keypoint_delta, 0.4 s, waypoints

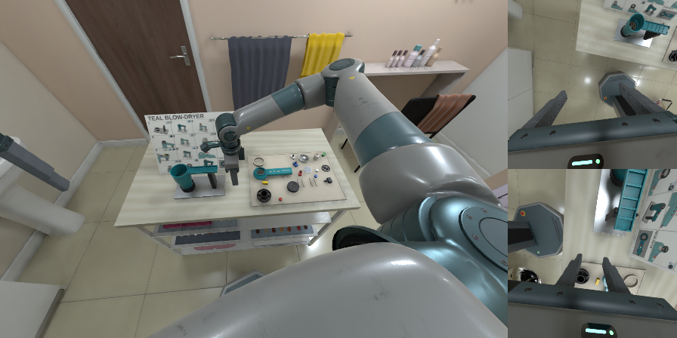R -78 588 416, 0 100 1, -8 -1 100, 50. L -465 299 165, 0 100 0, 91 0 40, 128. Base. Head -24 52. Camera 1574, 0 79 62, 100 0 0

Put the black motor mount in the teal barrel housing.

R628579484500499499500500499 L500500500500501501500500501 B500500500
